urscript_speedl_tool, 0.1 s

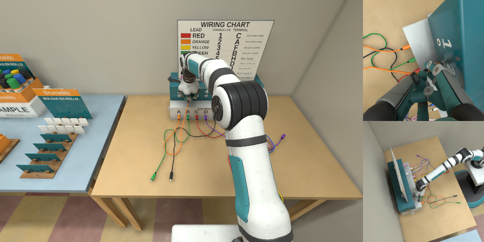R 37 569 730, 0 98 20, 96 -6 28, 20, tips 0 25 106, 17 -7 152, 9 16 152, 4 -10 125, 23 9 79. Base. Head 0 45. Camera 1557, 0 71 71, 100 0 0

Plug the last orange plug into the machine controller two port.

speedl(in_tool([0.010, 0.003, 0.004, 0.00, 0.00, 0.00]), a=5)
rq_move(216)
set_thumb([0.000, 0.000, 0.000])
set_index([0.000, 0.000, 0.000])
set_middle([0.000, 0.000, 0.000])
set_ring([0.000, 0.000, 0.000])
set_little([0.000, 0.000, 0.000])
set_base([0.000, 0.000, 0.00])
set_head([0.00, 0.00])
